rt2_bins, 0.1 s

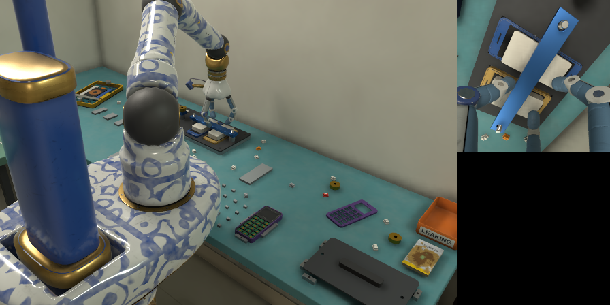R 564 271 857, 1 1 -100, 100 -3 1, 55, tips 0 -36 147, 31 18 146, -31 18 146. Base. Camera -438 -591 1516, 67 54 -51, 64 -77 2

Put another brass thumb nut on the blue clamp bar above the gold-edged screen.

0 128 119 138 128 128 133 172 128 129 128 128 128 128 128 128 128 128 128 128
